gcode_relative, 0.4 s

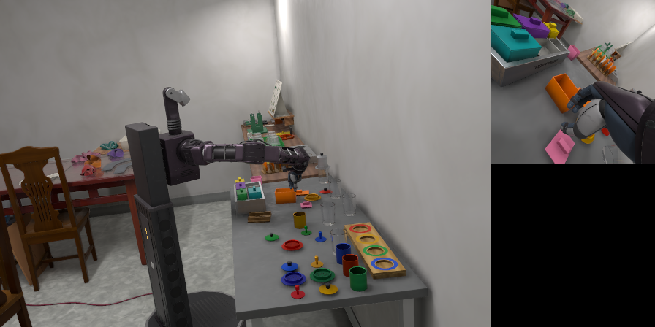R 479 -299 96, 0 5 -100, 31 95 5, 25, tips 13 20 104, 20 58 105, 5 58 105, -8 34 55, -18 33 50. Base. Camera -601 -1919 752, 45 86 -25, 87 -48 -11

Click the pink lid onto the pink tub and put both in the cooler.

G91 G1 X34.4 Y-24.1 Z-37.2 A-0.4 B-0.1 C-12.8 S25.2
